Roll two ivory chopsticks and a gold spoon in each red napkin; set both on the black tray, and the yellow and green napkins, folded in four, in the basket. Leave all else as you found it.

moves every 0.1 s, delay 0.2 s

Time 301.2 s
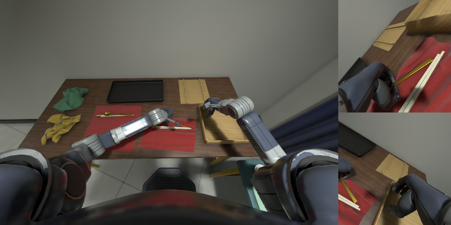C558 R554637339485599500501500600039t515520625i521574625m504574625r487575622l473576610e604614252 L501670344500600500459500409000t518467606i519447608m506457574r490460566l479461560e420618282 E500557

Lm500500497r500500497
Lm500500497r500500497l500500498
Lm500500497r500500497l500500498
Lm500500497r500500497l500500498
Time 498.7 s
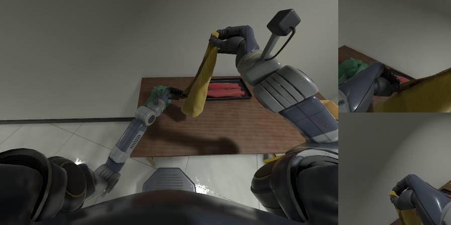C558 R536544345432527568563474573000t515544623i521555625m504554624r487550622l473552609e617579279 L518614352593528523524500403000t514460625i522449626m503452626r487453622l472451609e437632255 E500557

R513502500498496501500 L493492498499501505500
R513502499498495500500 L494492498499502506500
R514503499498495500500 L493492498499502507500
R515503499498495500500e506504473 L492492498499502507500
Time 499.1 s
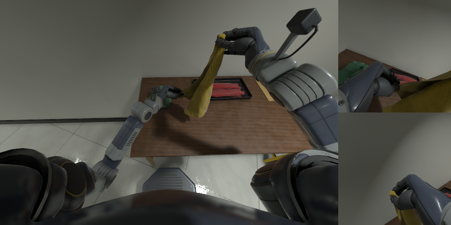C558 R541545345427528563558477578000t515544623i521555625m504554624r487550622l473552609e621583268 L516611351591536520522500402000t514460625i522449626m503452626r487453622l472451609e434631258 E500557

R516503499498494501500e505502472 L492491497499502506500
R516503500498494501500e503502475 L493490497498502507500
R516504500498494500500e502502478 L493489497498502507500
R514505500498495500500e501501482 L493490498499502507500
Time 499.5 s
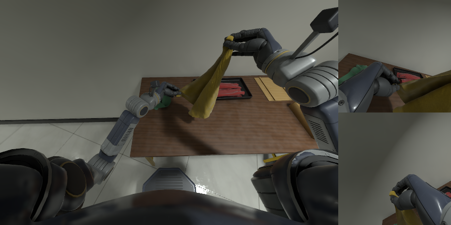C558 R548547345422529555552480583000t515544622i521555625m504554624r487550622l473552609e623585256 L512608350588545517519500402000t514460625i522449626m503452626r487453622l472451609e430629265 E500557

R508503499e500501490 L495494498
R502500498500499500500e500500496
Rm500498500 L499499498500500500500
L499499499
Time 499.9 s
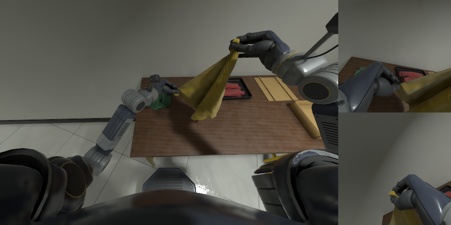C558 R553549345419530550547482586000t515544622i521555625m504554624r487550622l473552609e623586248 L510605350584552514516500401000t514460625i522449626m503452626r487453622l472451609e426626271 E500557

hold
R499500499
L499500499
R499499499
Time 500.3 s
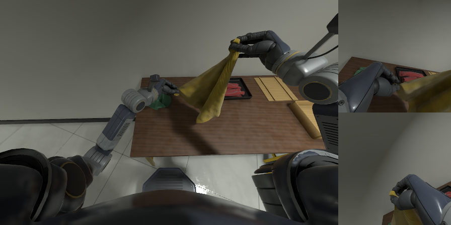C558 R553549345419530550547481587000t515544622i521555625m504554625r487550622l473552609e623586248 L510605350584552514517500401000t514460625i522449626m503452626r487453622l472451609e426625272 E500557

hold
hold
hold
hold
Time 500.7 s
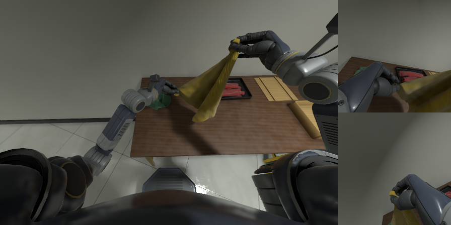C558 R553549345419530550547481587000t515544622i521555625m504554625r487550622l473552609e623586248 L510605350584552514516500401000t514460625i522449626m503452626r487453622l472451609e426626271 E500557

hold
hold
hold
hold
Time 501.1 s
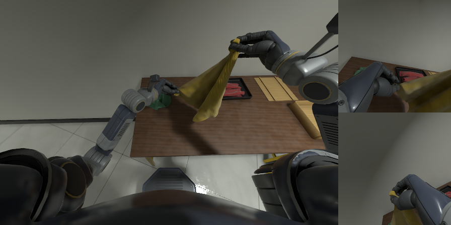C558 R553549345419530550547481587000t515544622i521555625m504554625r487550622l473552609e623586248 L510605350584552514517500401000t514460625i522449626m503452626r487453622l472451609e426626271 E500557

hold
hold
hold
hold
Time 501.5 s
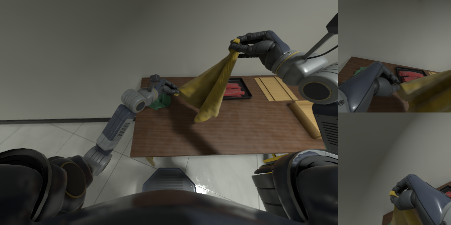C558 R553549345419530550547481587000t515544622i521555625m504554625r487550622l473552609e623586248 L510605350584552514517500401000t514460625i522449626m503452626r487453622l472451609e426626271 E500557

hold
hold
hold
hold
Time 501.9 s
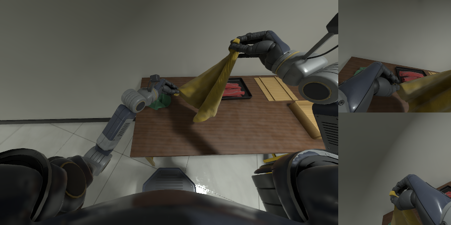C558 R553549345419530550547481587000t515544622i521555625m504554625r487550622l473552609e623586248 L510605350584552514517500401000t514460625i522449626m503452626r487453622l472451609e426626271 E500557

hold
hold
hold
hold
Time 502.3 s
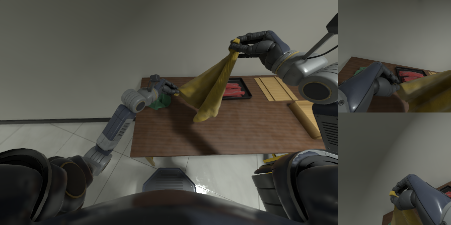C558 R553549345419530550547481587000t515544622i521555625m504554625r487550622l473552609e623586248 L510605350584552514517500401000t514460625i522449626m503452626r487453622l472451609e426626271 E500557

hold
hold
hold
hold
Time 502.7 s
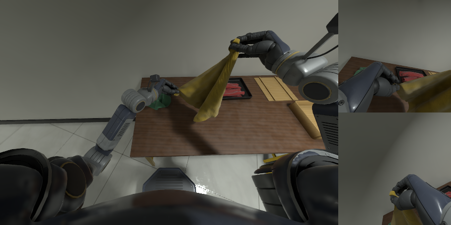C558 R553549345419530550547481587000t515544622i521555625m504554625r487550622l473552609e623586248 L510605350584552514517500401000t514460625i522449626m503452626r487453622l472451609e426626271 E500557

hold
hold
hold
hold
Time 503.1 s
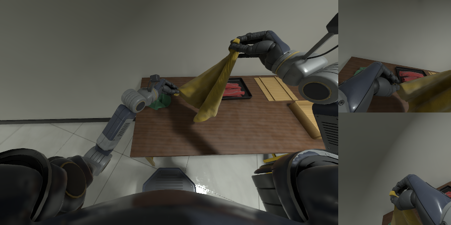C558 R553549345419530550547481587000t515544622i521555625m504554625r487550622l473552609e623586248 L510605350584552514517500401000t514460625i522449626m503452626r487453622l472451609e426626271 E500557

hold
hold
hold
hold
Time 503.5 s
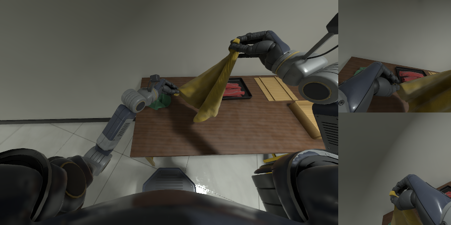C558 R553549345419530550547481587000t515544622i521555625m504554625r487550622l473552609e623586248 L510605350584552514517500401000t514460625i522449626m503452626r487453622l472451609e426626271 E500557

hold
hold
L499499499
R500500499500499500500 L498499499500500501500
R502501499 L498498499
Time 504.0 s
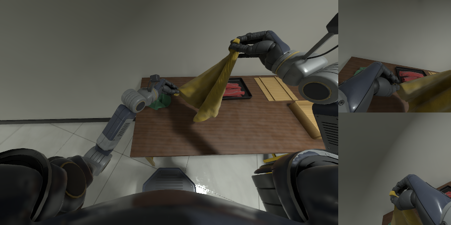C558 R553549345419530550547481587000t515544622i521555625m504554625r487550622l473552609e623586248 L510605350584552514517500401000t514460625i522449626m503452626r487453622l472451609e426626271 E500557

R504501499499499500500 L498496498500501502500
R505501499499498500500 L497495498500501503500
R506502499499497500500 L497494498500501503500
R507503499499497500500 L496494498499501503500
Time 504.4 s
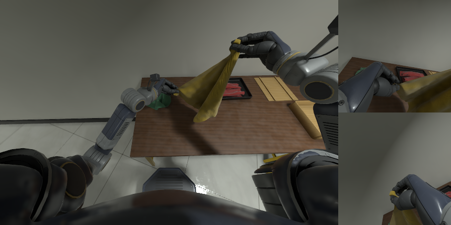C558 R554549345418530549546482587000t515544622i521555625m504554625r487550622l473552609e623586247 L510604350583553514516500401000t514460625i522449626m503452626r487453622l472451609e426625273 E500557

R508504499498497500500 L496492498499501504500
R509505499498496500500 L496491498499501505500e492488517
R510505499499496500500 L496490498500501506500e491486518
R510505500499496500500 L496490497499502506500
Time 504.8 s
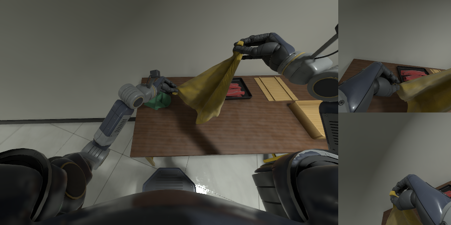C558 R558551345416531544542484590000t515544622i521555625m504554625r487550622l473552609e623587245 L509602349580559512515500401000t514460625i522449626m503452626r487453622l472451609e424622277 E500557

R510506500498495500500e499503499 L496489497499502506500
R511507499498494500500 L496488498499502506500
R511507499498494500500 L496487498499502507500
R511508499498494500500 L497486497499502507500
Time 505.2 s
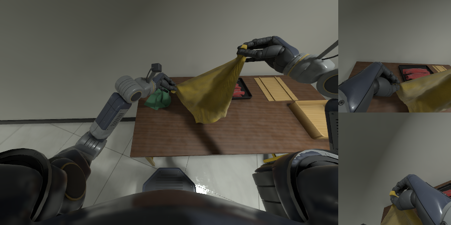C558 R562553345413531538535486593000t515544622i521555625m504554625r487550622l473552609e622590244 L507598349575566509512500401000t514459625i522449626m503452626r487453622l472451609e421616285 E500557

R511509500497494499500 L497485497500502507500
R511509500497495499500 L497485497500502507500
R510509500498495500500 L498485497499502508500
R509510500498494500500 L499484497499502508500
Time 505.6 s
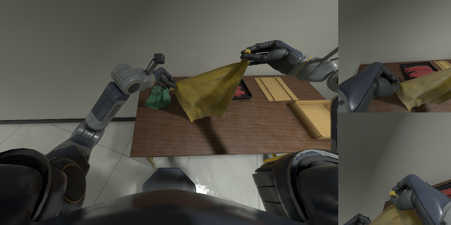C558 R567557345410533528527490596000t515544622i521555625m504554625r487550622l473552609e620593244 L506592348568573507509500400000t514459625i522449626m503452626r487453622l472451609e419608294 E500557

R509510500498494499500 L499484497500502507500
R508510500498494499500 L499485497500502507500
R507509500498495499500 L500485497500502507500
R506509499498495500500 L501485497500502506500e505475515
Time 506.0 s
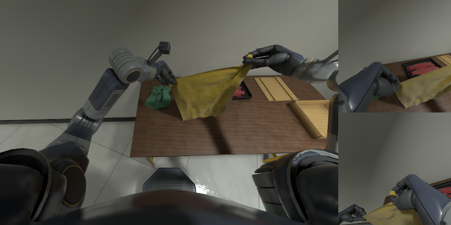C558 R572562345408534520518493598000t515544622i521555625m504554625r487550622l473552609e619595246 L505586347559581504507500400000t514459625i522449626m503452626r487453622l472451609e420598303 E500557

R506509499498495500500 L501486498499502506500
R505509499498495499500e502496504 L501487497499502506500
R504508500498495499500 L501488497500501506500
R504507500498496499500 L501489497501501505500
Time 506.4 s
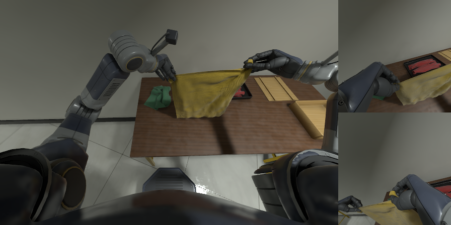C558 R575567345407534511510496599000t515545622i521555625m504554625r487550622l473552609e619595248 L505580346551586502504500400000t514459625i522449626m503452626r487453622l472451609e422588309 E500557

R503506499499496499500 L501489498500501504500
R502505499499497499500 L501490498500501504500
R501504499499498499500 L501492498500501503500
R500503499499498500500 L500493498500501502500
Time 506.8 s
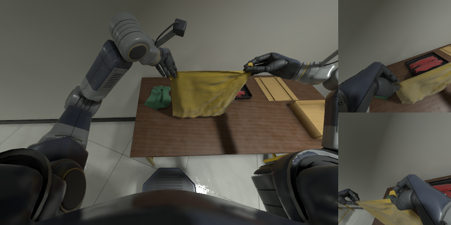C558 R577570345407536504503498600000t515545622i521555625m504554625r487550622l473552609e619594250 L506575345544590501502500400000t514459625i522449626m503452626r487453622l472451609e425581313 E500557

R500503499499498500500 L500494498500501502500
R500502499
L499498499500500501500
hold
